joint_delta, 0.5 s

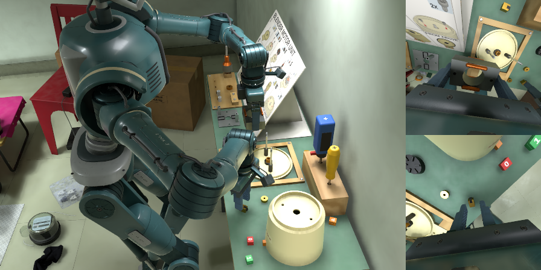R joints 87 62 -116 127 -109 69 -73, 329 -243 844, 0 -1 -100, -61 -79 0, 30. L joints 72 16 -77 102 74 -101 81, 401 8 932, 0 0 -100, -2 -100 0, 88. Torso joints 407. Base. Camera 217 -1039 1734, 2 78 -63, 99 -8 -7

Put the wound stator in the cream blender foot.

R499500499500498499501500 L542350500256493520417490 T501 B500500500
